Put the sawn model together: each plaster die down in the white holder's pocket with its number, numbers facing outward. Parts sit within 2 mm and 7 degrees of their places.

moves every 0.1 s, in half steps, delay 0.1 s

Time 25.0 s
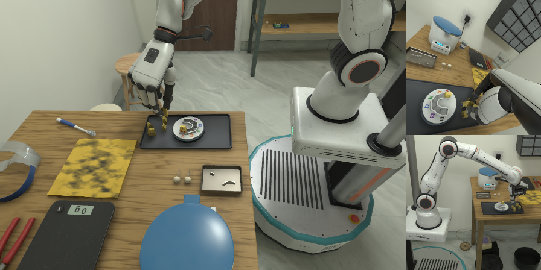C549 R469609373496600498456497410000t520551676i523582678m509562596r486559585l470557577e576506398

R547500474499442496500
R545500473499442496500
R545504475499444496500
R542504477497448495500
R538504478499454496500
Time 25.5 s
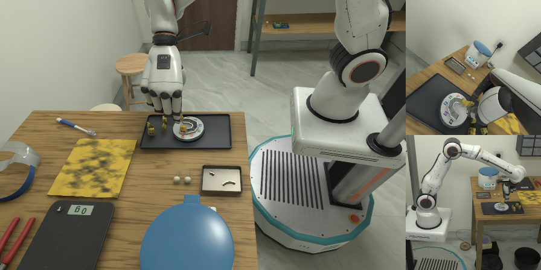C549 R480609367498600497503497400000t520551676i523582678m509562596r486559585l470557577e572508398

R527504484499468496500
R518502491499480496500
R509502497
R504500499500496498500
hold
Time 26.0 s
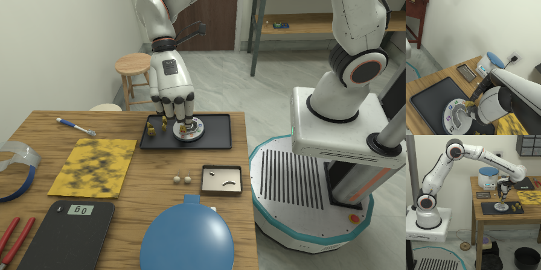C549 R485610364500600496525496403000t520551676i523582678m509562596r486559585l470557577e568510396

hold
R504500503498506498500
R506502501499512496500
R506504501501512496500
R504508501500506498500
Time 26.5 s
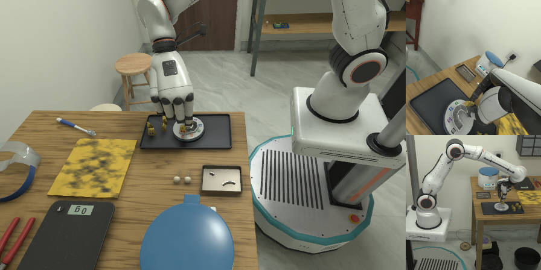C549 R486611364503600496520495402000t520551676i523582678m509562596r486559585l470557577e568510396

R504514501
R504518501500502502500
R502516500
R502514500
R502514502
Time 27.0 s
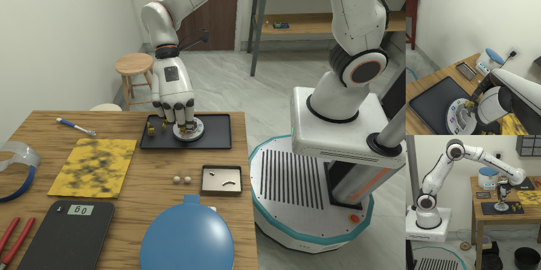C549 R486616364503600496517495402000t520551676i523582678m509562596r486559585l470557577e567510396

R502512502
R502508500
R502506500
R502504500
R502502502
